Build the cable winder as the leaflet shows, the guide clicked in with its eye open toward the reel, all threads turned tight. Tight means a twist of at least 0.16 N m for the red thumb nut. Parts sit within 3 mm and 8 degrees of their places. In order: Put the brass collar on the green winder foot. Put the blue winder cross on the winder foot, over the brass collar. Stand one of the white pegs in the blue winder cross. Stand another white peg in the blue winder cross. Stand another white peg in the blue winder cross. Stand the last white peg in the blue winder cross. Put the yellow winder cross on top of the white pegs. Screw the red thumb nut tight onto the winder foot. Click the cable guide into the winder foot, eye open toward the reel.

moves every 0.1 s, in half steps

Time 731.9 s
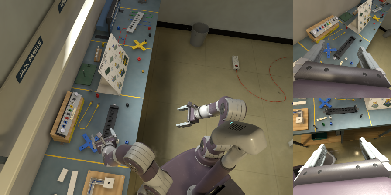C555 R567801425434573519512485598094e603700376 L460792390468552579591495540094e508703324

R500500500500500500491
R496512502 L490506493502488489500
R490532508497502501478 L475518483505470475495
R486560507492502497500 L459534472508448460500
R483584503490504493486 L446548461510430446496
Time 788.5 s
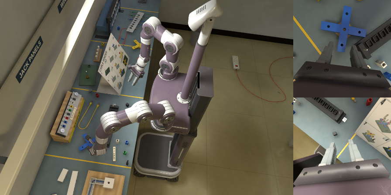C555 R493844519462587468436501577036e524724533 L437874405470587540579500561049e475757389

hold
L500500502
L494514511
L487530522
L486538525
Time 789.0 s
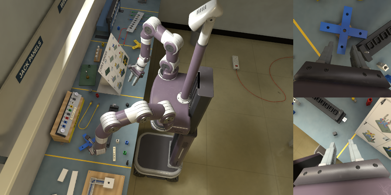C555 R493844519462587468436501577036e524724533 L436876406469587539579500562049e473761391

L487536522
L491532518
L492526513
L497514507
hold
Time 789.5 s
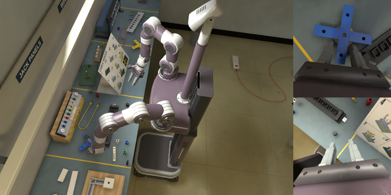C555 R493844519462587468436501577036e524724533 L433885411469587539579500562049e471768394

L502498502
hold
L502498502500500500460
L502498500500500500460
L502498500500500500472
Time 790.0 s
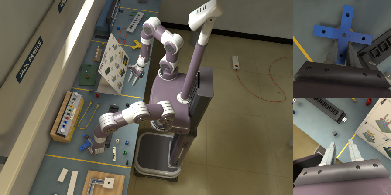C555 R493844519462587468436501577036e524724533 L433885411469587539579500562027e471768394

hold
L502494500
L504472499
L508448499500498502500
L531436493503494504500
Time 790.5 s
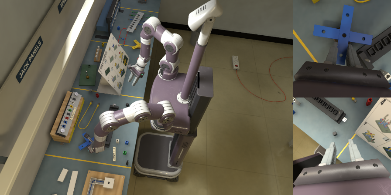C555 R493844519462587468436501577036e524724533 L434878410468586539578501563027e472763394

L560436484505488503500
L585440474504482501500
L599444470502478500500
L602448468500476498500
L603448470500476498500e560440470
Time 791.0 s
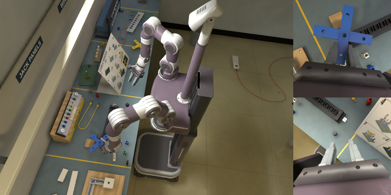C555 R493844519462587468436501577036e524724533 L457863403460585533565501576027e485747387

L603448470499472496500
L602448468499468496500
L600450468500468498500
L595454471500470498500
L575462476500476498500
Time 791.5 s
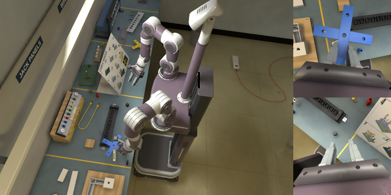C555 R493844519462587468436501577036e523724533 L481851395454586522543500590027e504733381

L552474484500482498500
L527486492500490498500
hold
hold
hold
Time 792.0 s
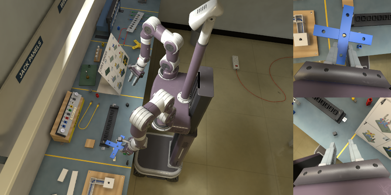C555 R493844519462587468436501577036e523724533 L486848393454587519537500593027e511729380

B500500499
B497497490
B493493473
B488488454
B485485442
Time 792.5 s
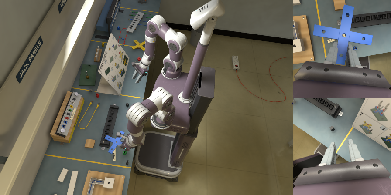C555 R500844525460587471442500581036e531724538 L483849401456587522544499590027e508729386

B484484437
L505498503 B485485441
B487488452
B492492470
B497496485
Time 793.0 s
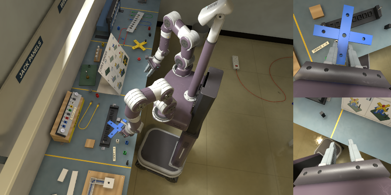C555 R522843542454586478458501591036e553724548 L483848423460587529559500580027e503729403

B499496484
B498491469
B496486451
B495482441
B494482438
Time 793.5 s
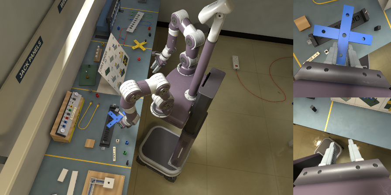C555 R536844555452587485472501596036e567724555 L480849443465587535571500570027e498729417

B495483444
B496487455
B498493474
B500497486
B502496482
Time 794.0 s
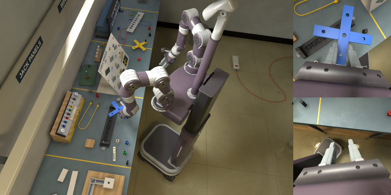C555 R550843562450586491484500599036e582724560 L481848458469587539579500562027e495729433

B503493465
B505489449
B506486439
B506486438
B505488445
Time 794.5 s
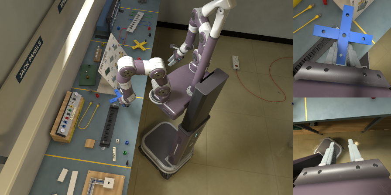C555 R569844574450586501503501600036e598724565 L481848485478587544589500545027e490729455

B504491460
B502495479
B502498487
B505499478
B510497461
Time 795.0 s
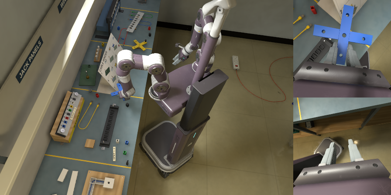C555 R576843577450586505511500599036e607724566 L481848495481587546592500538027e489729468

B513495446
B515494438
B515495439
B513496448
B508497465
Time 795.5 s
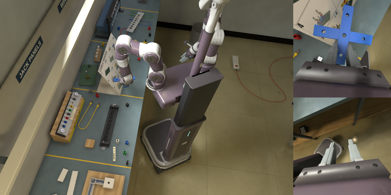C555 R593844586452587515532501595036e621724568 L483849526491587549598500518027e485729495

B504498483
B504501486
B508503474
B514504456
B518505443
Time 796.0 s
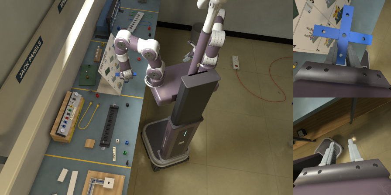C555 R599843586454586520539500592036e625724567 L484848535495586550600500509027e483729508

B520506438
B519506441
B515504452
B510503468
B504502484
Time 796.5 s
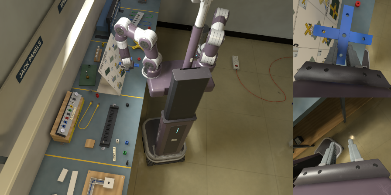C555 R610844590458587528556501583036e632724565 L488849562505587549600500490027e482729533

B504504485
B508508471
B514512453
B517515441
B519517438
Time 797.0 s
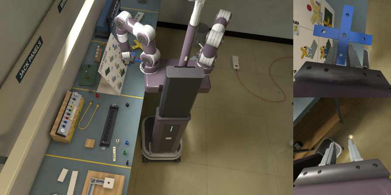C555 R616843589463586534567500574036e634724562 L491849579512587548597500476027e481729549

B517516442
B514513453
B508507470
hold
hold
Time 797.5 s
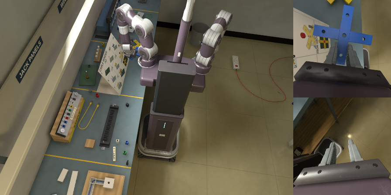C555 R620844589467587538576501565036e636724559 L495849593518587546594500465027e482729568

hold
hold
hold
L483478494500496500500
L468454486502494500500
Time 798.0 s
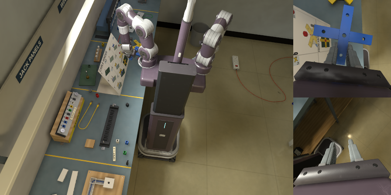C555 R620844589467587537575501566036e636724559 L493846592517587547594500467027e482728566

L455432478502490500500
L444420473502488500500
L434414472502486500500
L428416473500486500500e532438439
L422422476500484500500e537452447
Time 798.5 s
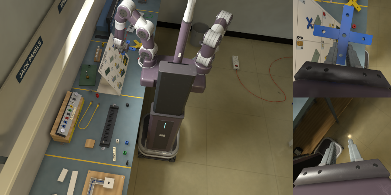C555 R620843588467587538576500566036e636724559 L477826586512586550597500477027e486710551

L416426475500482500500
L410432476502482500500
L406442474502482500500
L400452475502480500500
L396462474500478500500
